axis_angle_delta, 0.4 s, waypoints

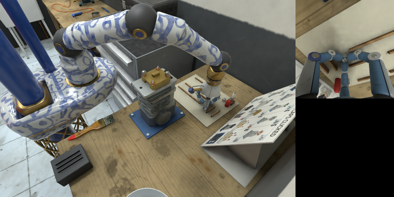R 489 -402 12, 0 1 -100, 82 57 0, 11, tips 0 -14 132, 12 7 132, -11 6 132. Base. Camera -11 -678 622, 36 58 -73, 82 -57 -4

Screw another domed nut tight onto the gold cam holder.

position: 0.0 0.0 0.6; gripper: 0.0; thumb: 0.0 0.5 -0.3; index: -0.8 -0.4 -0.5; middle: 0.7 -0.3 -0.4
